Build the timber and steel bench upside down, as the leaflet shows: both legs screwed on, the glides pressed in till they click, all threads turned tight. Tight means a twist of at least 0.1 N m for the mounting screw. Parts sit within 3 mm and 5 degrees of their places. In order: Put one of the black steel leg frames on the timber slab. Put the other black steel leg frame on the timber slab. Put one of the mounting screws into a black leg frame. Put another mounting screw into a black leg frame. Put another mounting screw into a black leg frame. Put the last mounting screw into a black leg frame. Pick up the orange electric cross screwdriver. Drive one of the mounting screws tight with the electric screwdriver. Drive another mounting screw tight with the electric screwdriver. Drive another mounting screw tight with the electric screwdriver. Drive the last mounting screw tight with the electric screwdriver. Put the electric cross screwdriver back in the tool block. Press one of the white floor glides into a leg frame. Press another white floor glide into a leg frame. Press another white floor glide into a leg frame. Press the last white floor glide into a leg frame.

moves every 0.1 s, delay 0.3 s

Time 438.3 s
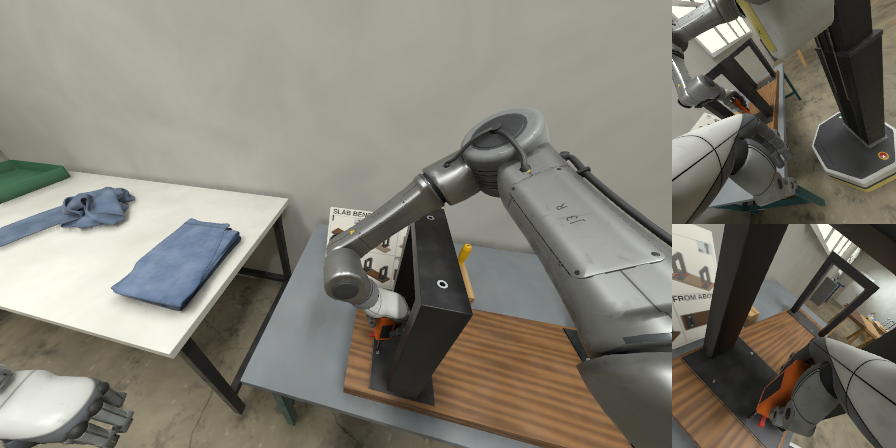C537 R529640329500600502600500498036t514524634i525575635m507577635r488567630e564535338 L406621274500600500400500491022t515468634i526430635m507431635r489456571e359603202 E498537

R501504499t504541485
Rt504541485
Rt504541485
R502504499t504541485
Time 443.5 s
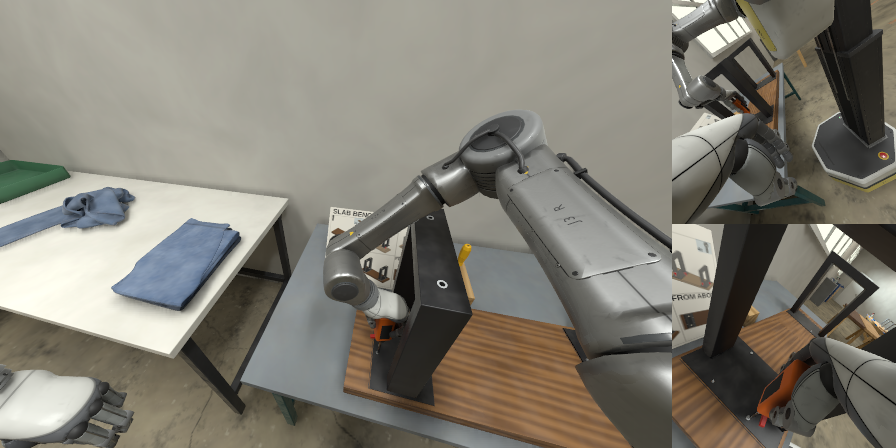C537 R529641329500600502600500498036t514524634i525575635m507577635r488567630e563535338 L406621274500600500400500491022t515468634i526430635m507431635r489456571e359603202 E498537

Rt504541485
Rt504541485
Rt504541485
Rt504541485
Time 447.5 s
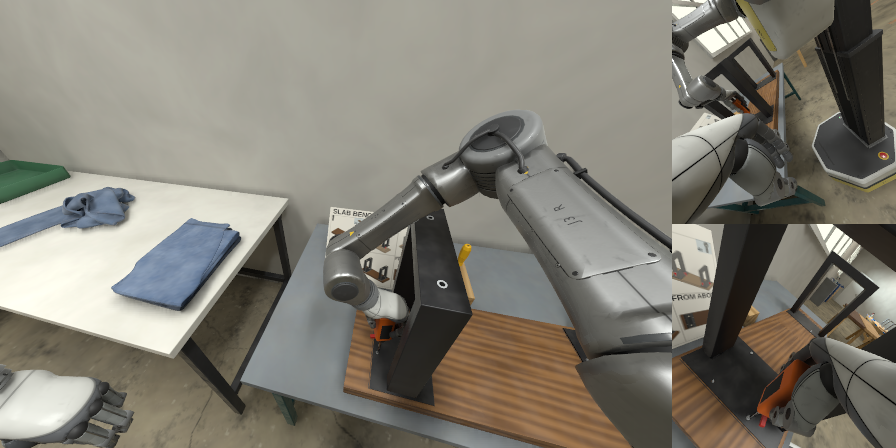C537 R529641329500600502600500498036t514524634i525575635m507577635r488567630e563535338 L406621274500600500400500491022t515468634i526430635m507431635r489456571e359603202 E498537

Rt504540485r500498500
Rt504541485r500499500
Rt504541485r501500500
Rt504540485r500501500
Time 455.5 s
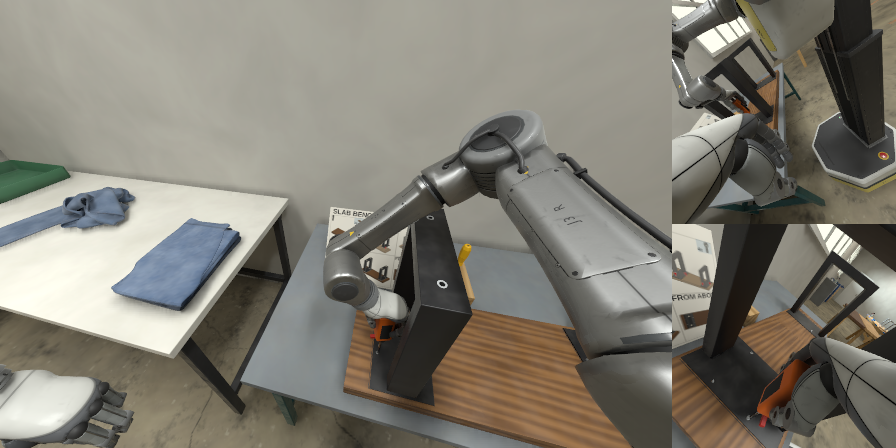C537 R529641329500600502600500498036t514524634i525575635m507577635r489567631e563535338 L406621274500600500400500491022t515468634i526430635m507431635r489456571e359603202 E498537

Rt503540485r500499500
Rt503540485r500498500
Rt503540485
Rt503540485r500501500
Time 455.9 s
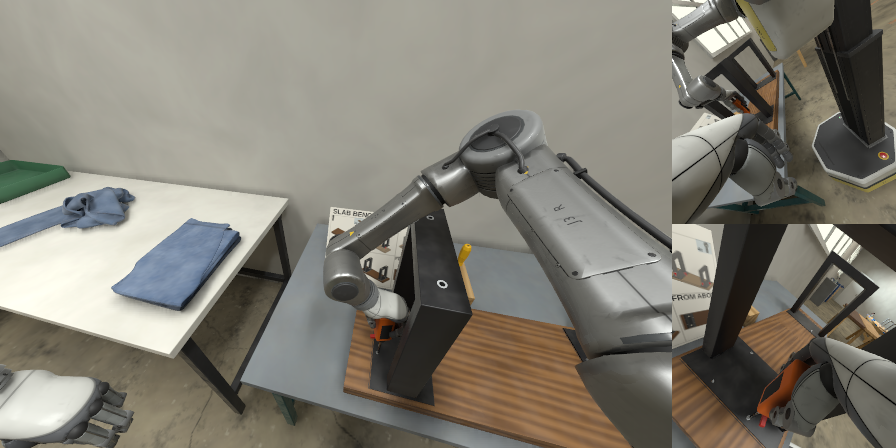C537 R529641329500600502600500498036t514524634i525575635m507577635r488566630e563535338 L406621274500600500400500491022t515468634i526430635m507431635r489456571e359603202 E498537

Rt503540485r500502500
Rt503540485
Rt503540485r501498499
Rt503540485r501496499
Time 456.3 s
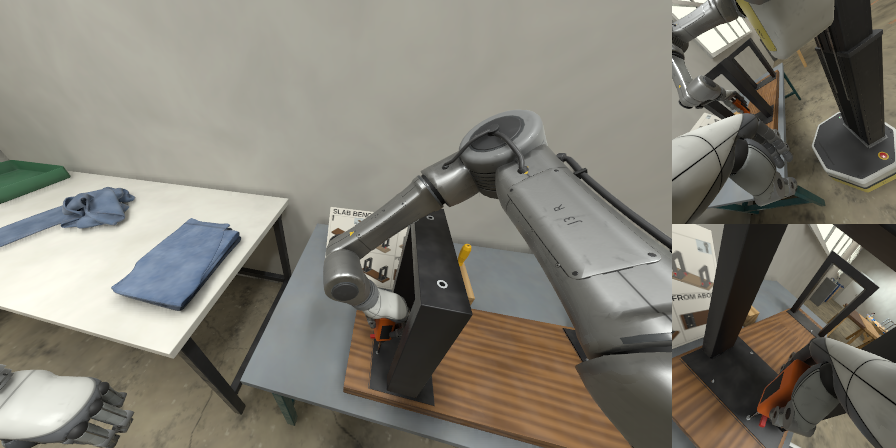C537 R529641329500600502600500498036t514524634i525575635m507577635r488567631e563535338 L406621274500600500400500491022t515468634i526430635m507431635r489456571e359603202 E498537

Rt503540485
Rt503540485r500498499
Rt503540485r500501500
Rt503540485
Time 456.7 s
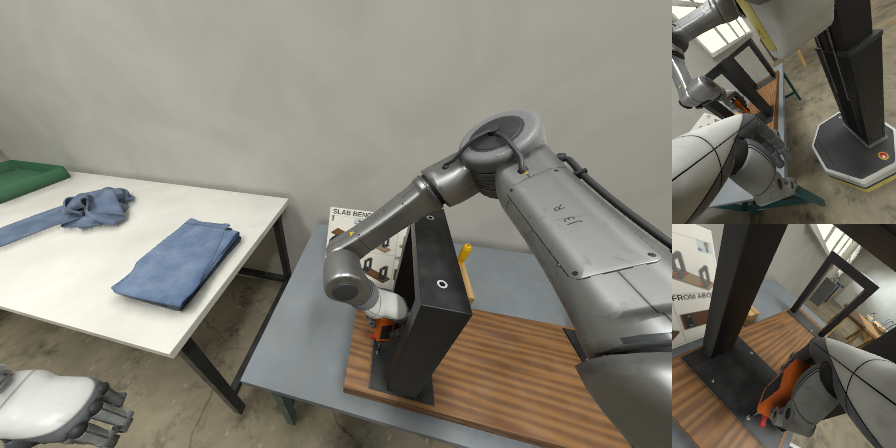C537 R529641329500600502600500498036t514524634i525575635m507577635r488566630e563535338 L406621274500600500400500491022t515468634i526430635m507431635r489456571e359603202 E498537

Rt503540485r500498499
Rt503540485r500496499
Rt503540485
Rt503540485r501498500
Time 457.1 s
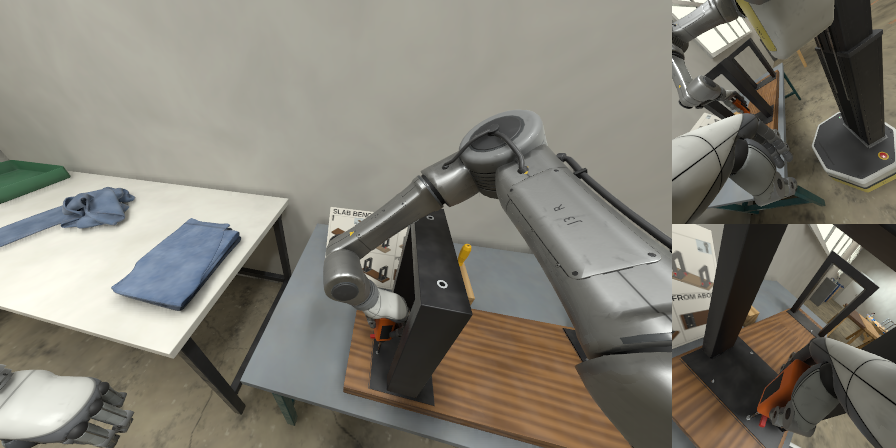C537 R529641329500600502600500498036t514524634i525575635m507577635r488567630e563535338 L406621274500600500400500491022t515468634i526430635m507431635r489456571e359603202 E498537

Rt503540485r501501500
Rt503540485
Rt503540485
Rt502540485r500497499
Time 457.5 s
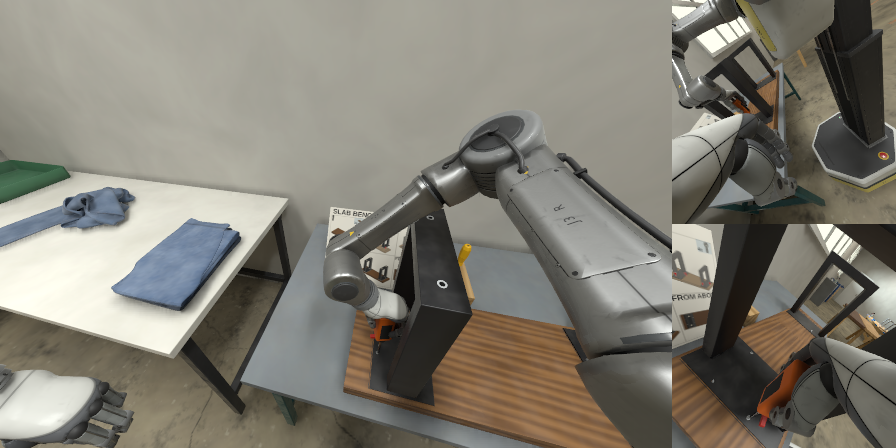C537 R529641329500600502600500498036t514524634i525575635m507577635r488566630e563535338 L406621274500600500400500491022t515468634i526430635m507431635r489456571e359603202 E498537

Rt502540485
Rt503540485
Rt503540485r500499500
Rt503540485
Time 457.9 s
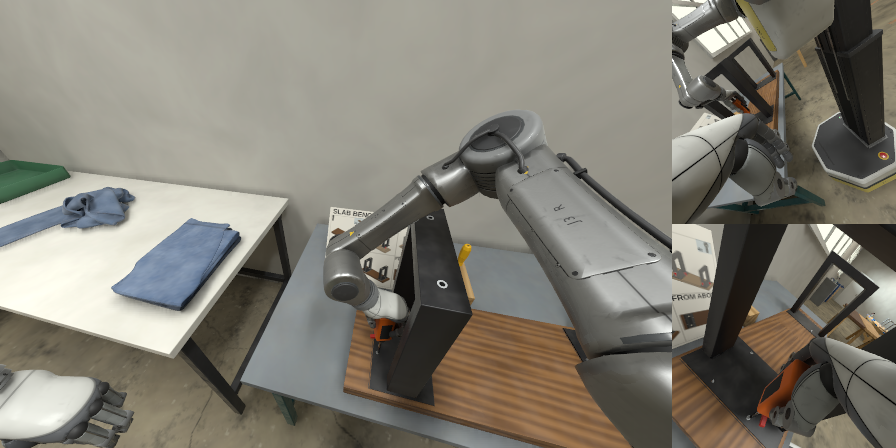C537 R529641329500600502600500498036t514524634i525575635m507577635r488566630e563535338 L406621274500600500400500491022t515468634i526430635m507431635r489456571e359603202 E498537

Rt502540485
Rt502540485r501500500
R502503499t502540485
R502502499t502540485
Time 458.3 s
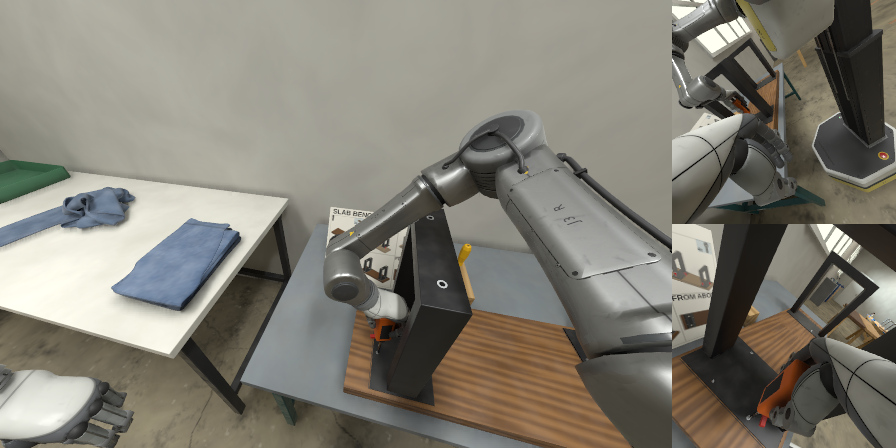C537 R529641329500600502600500498036t514524634i525575635m507577635r488566630e563535338 L406621274500600500400500491022t515468634i526430635m507431635r489456571e359603202 E498537

R501500499t502540485r500499500
R501498499t502540485
R501497499501499500500t502540485
R501497499502500500500t502540485r500501500
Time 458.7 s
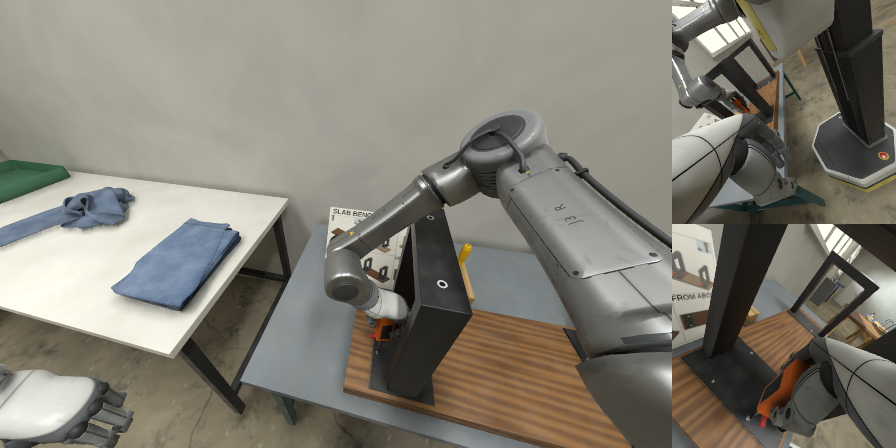C537 R529640329500600502600500498036t514524634i525575635m507577635r489567631e564535338 L406621274500600500400500491022t515468634i526430635m507431635r489456571e359603201 E498537

R501497498502500500500t502540485
Rt502540485
R501499498501500499500t502540485r500499499
Rt502540485
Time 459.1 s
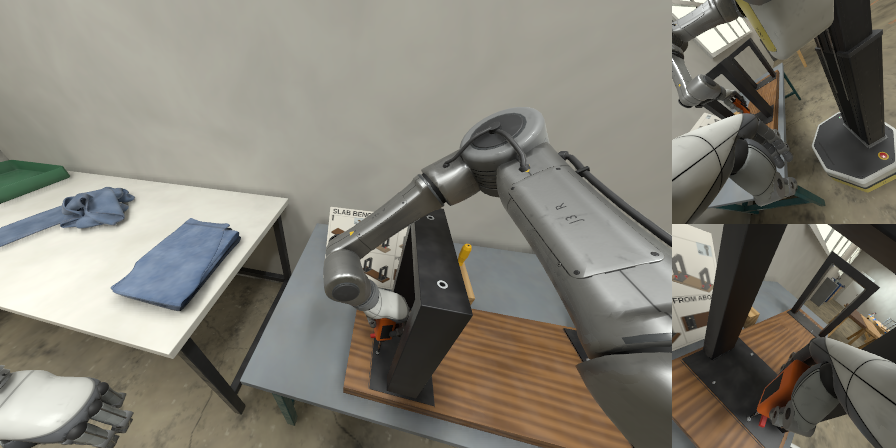C537 R529640329500600503600500498036t514524634i525575636m507577635r488567631e563534338 L406621273500600500400500491022t515468634i526430635m507431635r489456571e359603201 E498537

Rt502540485r500498499
R501498499t502540485r501497499
Rt502540485
R501498499500500501500t502540485r500498500
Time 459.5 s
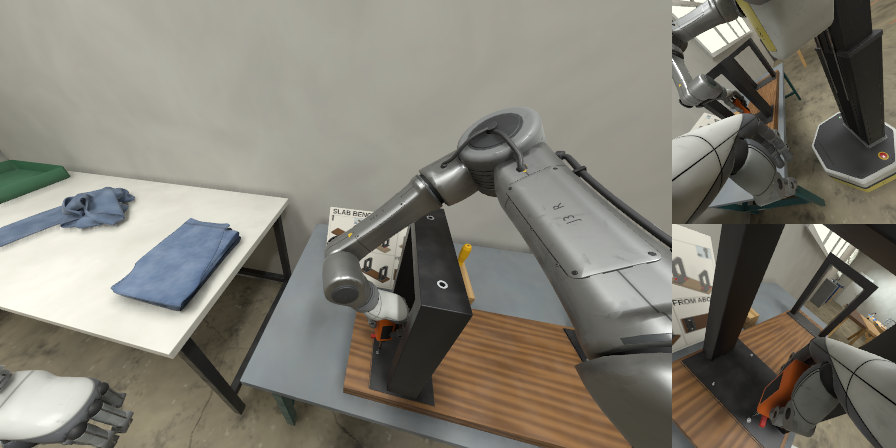C537 R529640329501600504600499498036t514524634i525575636m507577635r488566630e562534338 L406621273500600500400500491022t515468634i526430635m507431635r489456571e359603201 E498537

R501499499500500502500t502540485r500499500
R501499499500500502500t502540485r500499500
R502499498500500502500t502540485r500502500
Rt502540485
R501498499t502540485r501500500
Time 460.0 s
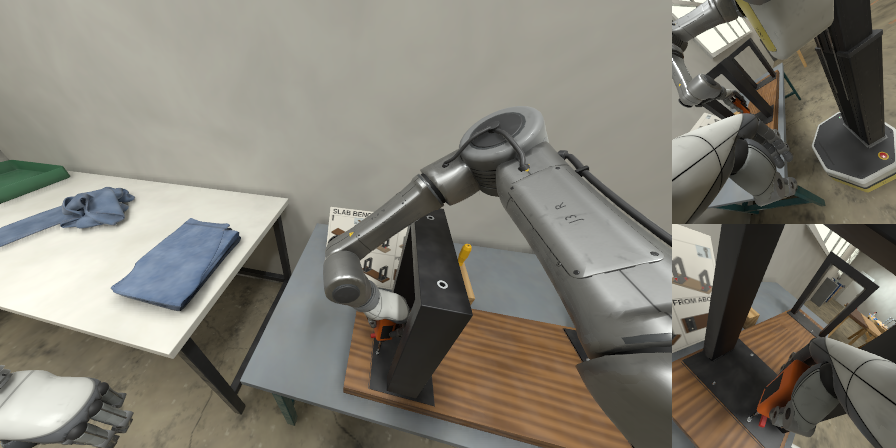C537 R529640329500600504600501498036t514524634i525575636m507577635r488566630e563534338 L406621273500600500400500491022t515468634i526430635m507431635r489456571e359603201 E498537

Rt502540485r501497499
Rt502540485
Rt502540485r500499500
R502500499t502540485
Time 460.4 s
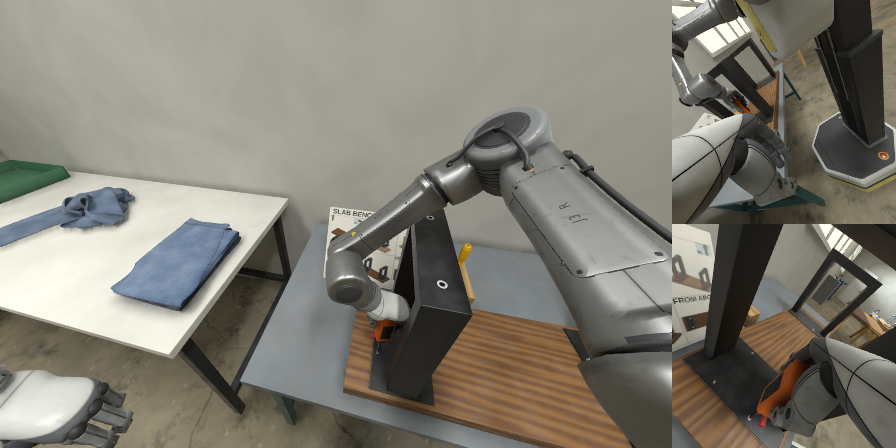C537 R529640329498600504600502498036t514524634i525575636m507577635r488566630e564534338 L406621273500600500400500491022t515468634i526430635m507431635r489456571e359603201 E498537

R502502500t502540485
R502504500t502540485r500501500
R501506499t502540485
R501506499t502540485
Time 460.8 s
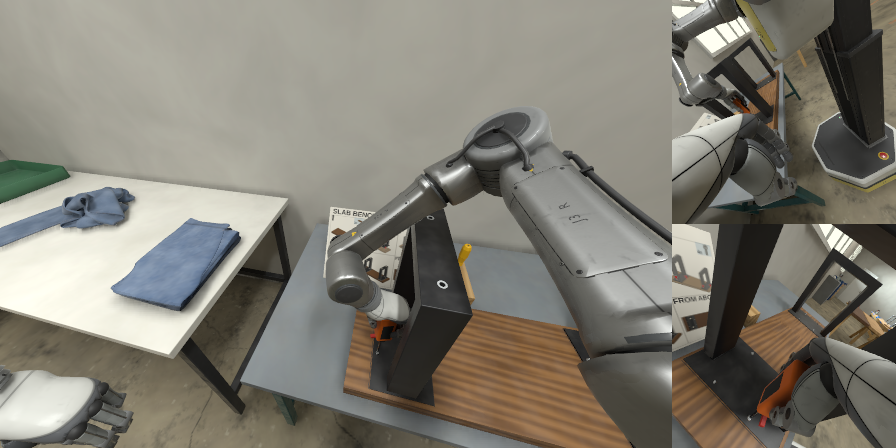C537 R529640329498600504600502498036t514524634i525575636m507577635r488566631e564535338 L406621273500600500400500491022t515468634i526430635m507431635r489456571e359603201 E498537

Rt502540485r500498499
R502504500t502540485
Rt502540485r500497499
Rt502540485
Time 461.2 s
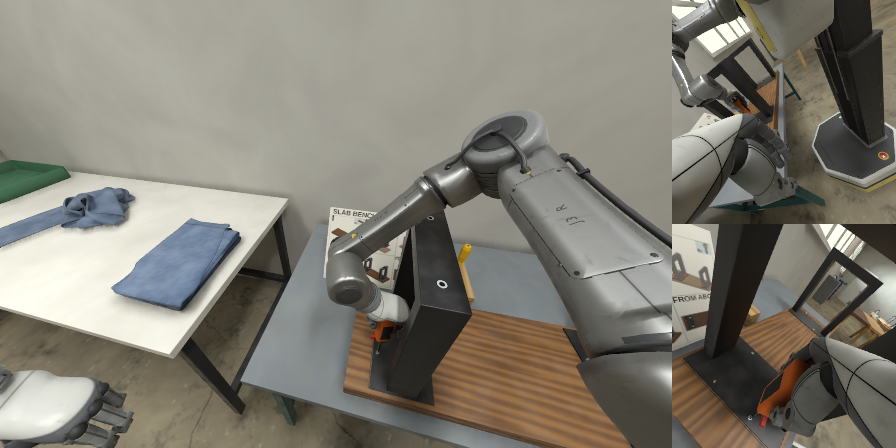C537 R529641329498600504600502498036t514524634i525575635m507577635r488566630e564535339 L406621274500600500400500491022t515468634i526430635m507431635r489456571e359603202 E498537

Rt502540485
Rt502540485r501499500
Rt502540485r501500500
Rt502540485
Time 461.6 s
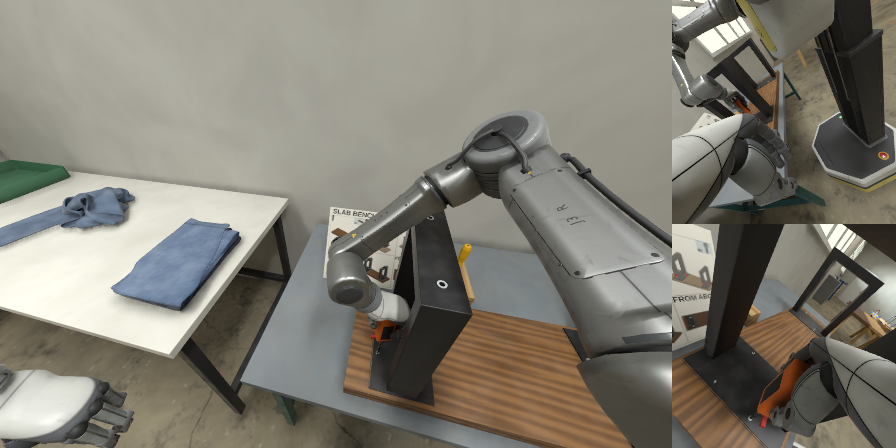C537 R529641329498600504600502498036t514524634i525575635m507577635r488565630e565535338 L406621274500600500400500491022t515468634i526430635m507431635r489456571e359603202 E498537

Rt502540485
Rt502540485m499485495r500498500
R501504500t502540485
Rt502540485r500499500
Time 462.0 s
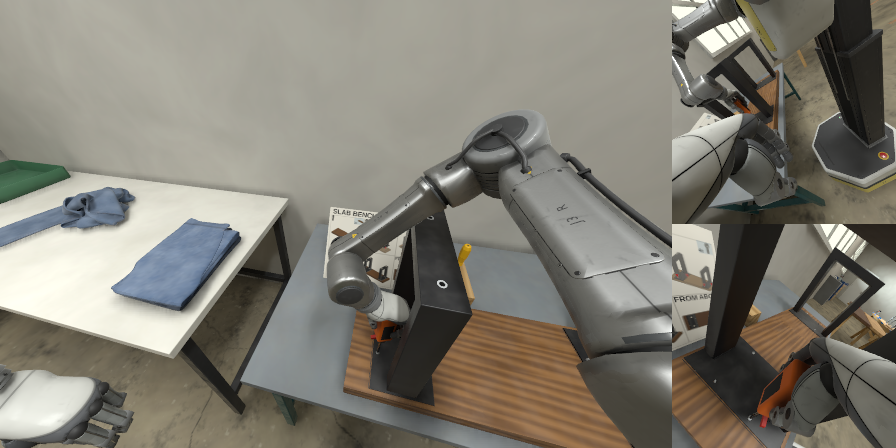C537 R529641329498600504600502499036t514524634i526574635m508578635r489566630e564535338 L406621274500600500400500491022t515468634i526430635m507431635r489456571e359603202 E498537

Rt502540485r500503501
Rt502540485r500504501
Rt502540485r500502500
R501503499t502540485r500498499
Rt503540485r500496499
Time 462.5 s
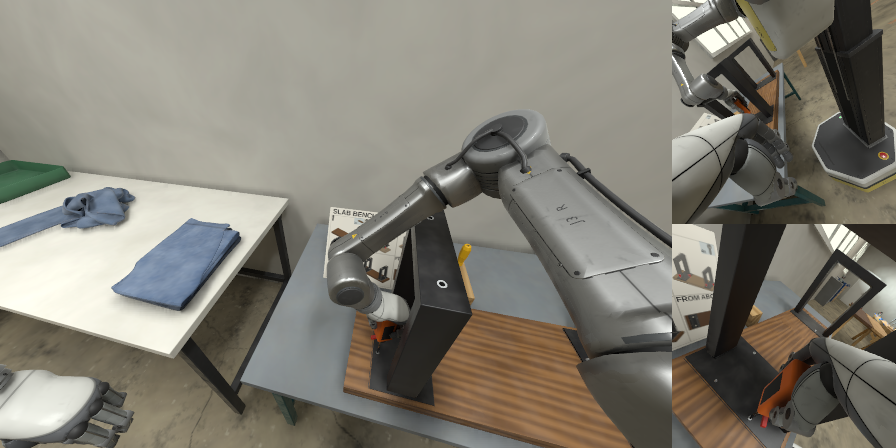C537 R529641329498600504600502500036t514524634i526574635m508578635r489567631e564535338 L406621274500600500400500491022t515468634i526430635m507431635r489456571e359603202 E498537

Rt503540485r500496499
Rt503540485r500499500
Rt503540485r500503501
Rt503540485r500504501
Rt503540485r500503501
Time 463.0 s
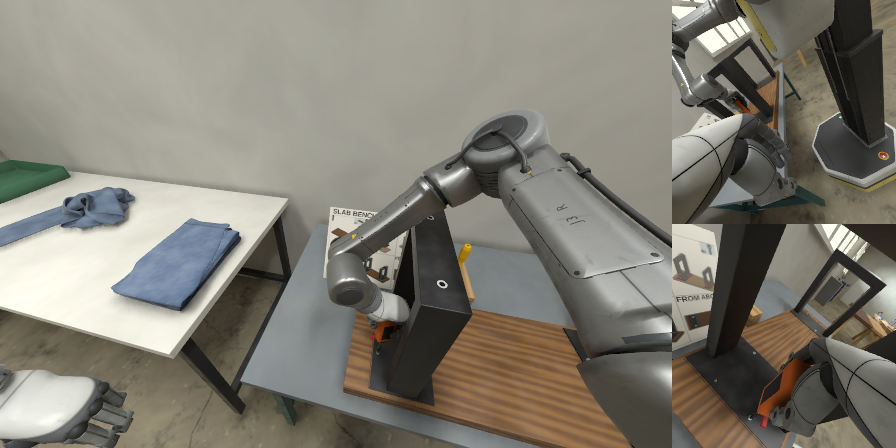C537 R529641329498600504600502500036t514524634i526574635m508578635r488565630e564535338 L406621274500600500400500491022t515468634i526430635m507431635r489456571e359603202 E498537

R501500500t503540485r500499500
R501496500t503540485r500496499
R500489500t503540485r500498499
R498482500t503540485m498484495r500501500
R489476501501503500500t504541485m498484495
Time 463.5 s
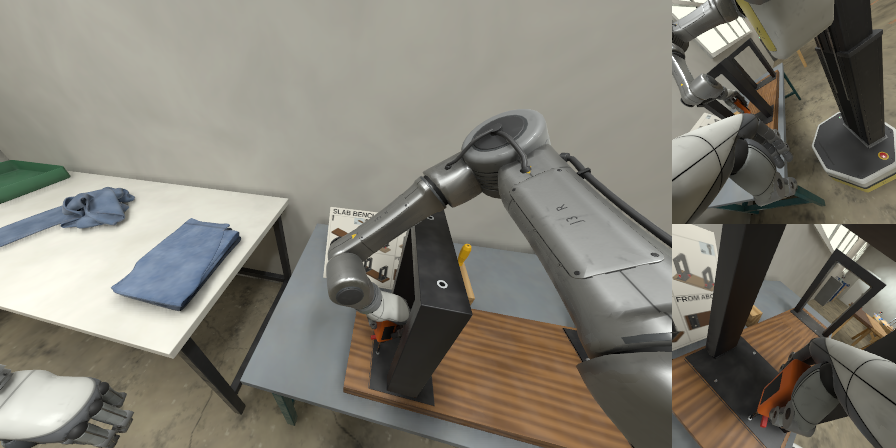C537 R529641329498600504600502500036t514524634i526574635m508578636r488568631e564535338 L406621274500600500400500491022t515468634i526430635m507431635r489456571e359603201 E498537

R477472500t504540484r500499500
R469479489500506500500t504540484
R465481476500511500500t504540484
R464480467500514501500t504540484r500502500
